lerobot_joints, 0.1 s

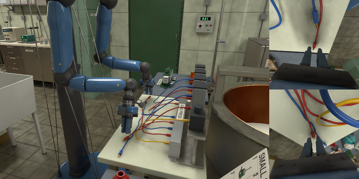R joints -21 -12 99 -23 -94 133, 345 -207 47, 4 -41 -91, 92 -33 19, 17. L joints 2 -18 105 -22 -83 81, 330 305 48, 6 37 -93, -99 16 0, 22. Torso joints 801. Base. Camera 639 -951 584, -29 88 -37, 95 32 0
{"right_j1.pos": -21.3, "right_j2.pos": -12.2, "right_j3.pos": 99.4, "right_j4.pos": -23.3, "right_j5.pos": -93.8, "right_j6.pos": 133.0, "right_grip.pos": 18, "left_j1.pos": 1.6, "left_j2.pos": -18.2, "left_j3.pos": 105.1, "left_j4.pos": -21.8, "left_j5.pos": -83.1, "left_j6.pos": 81.1, "left_grip.pos": 24, "t1.pos": 800.9, "forward.pos": 0.0, "left.pos": 0.0, "turn_left.pos": 0.0}

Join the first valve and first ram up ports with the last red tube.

{"right_j1.pos": -24.2, "right_j2.pos": -14.5, "right_j3.pos": 98.5, "right_j4.pos": -27.1, "right_j5.pos": -88.4, "right_j6.pos": 139.8, "right_grip.pos": 18, "left_j1.pos": 1.7, "left_j2.pos": -18.0, "left_j3.pos": 103.2, "left_j4.pos": -21.9, "left_j5.pos": -81.4, "left_j6.pos": 81.4, "left_grip.pos": 24, "t1.pos": 800.9, "forward.pos": 0.0, "left.pos": 0.0, "turn_left.pos": 0.0}
